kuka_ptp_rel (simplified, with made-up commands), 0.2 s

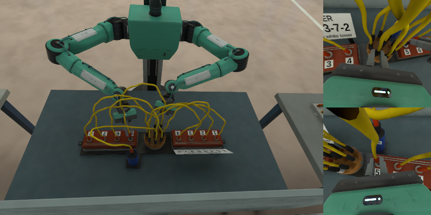R joints 101 38 -111 103 53 -48 66, 720 -134 124, 67 21 -71, 30 -95 0, 14. L joints 102 28 -109 106 50 -56 79, 682 33 144, 68 -22 -70, -30 -96 1, 14. Torso joints 575. Base. Camera 1135 -39 945, -58 8 -81, 4 100 7

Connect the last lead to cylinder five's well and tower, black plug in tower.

R: PTP_REL {A1 -0.79, A2 -0.05, A3 -0.01, A4 -0.17, A5 -0.93, A6 0.23, A7 0.40}
R: GRIP(0.1)
L: PTP_REL {A1 -0.59, A2 0.15, A3 -0.15, A4 0.07, A5 -0.81, A6 0.14, A7 0.30}
L: GRIP(0.1)
